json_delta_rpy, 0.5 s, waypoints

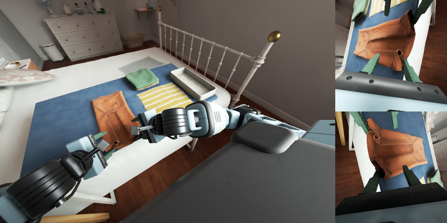R 482 -70 840, 63 41 -66, 73 -2 68, 63. L 484 55 839, 62 -41 -67, -73 -1 -68, 63. Base. Head -31 49. Camera 204 -41 1232, 56 -34 -75, -52 -85 0

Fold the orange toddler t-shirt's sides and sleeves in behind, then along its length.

{"right": {"position": {"x": -3.1, "y": -0.8, "z": -3.5}, "grip": 0.49}, "left": {"position": {"x": -3.0, "y": -0.7, "z": -3.2}, "grip": 0.49}, "base": {"forward": 0.2, "left": -0.2, "turn_left": 0.0}, "head": {"pan": 0.1, "tilt": 0.0}}
